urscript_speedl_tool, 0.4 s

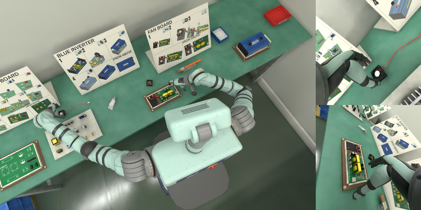R 106 1091 474, 1 100 0, -96 0 28, 81, tips 13 -10 103, 18 89 104, 3 90 105. L -614 1133 338, 1 100 0, 40 0 -92, 54, tips 13 -6 105, 18 -73 106, 3 -73 105. Base. Camera 1177, -1 95 32, 100 1 0

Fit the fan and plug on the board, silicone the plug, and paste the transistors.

speedl(in_tool([0.000, 0.000, 0.000, 0.00, 0.00, 0.00]), a=5) # right
rq_move(0) # right
set_thumb([0.000, 0.000, 0.000]) # right
set_index([0.000, 0.000, 0.000]) # right
set_middle([0.000, 0.000, 0.000]) # right
speedl(in_tool([0.002, 0.000, 0.067, 0.00, 0.00, 0.00]), a=5) # left
rq_move(83) # left
set_thumb([0.000, 0.000, 0.000]) # left
set_index([0.000, 0.000, 0.000]) # left
set_middle([0.000, 0.000, 0.000]) # left
set_base([0.000, 0.000, 0.000])
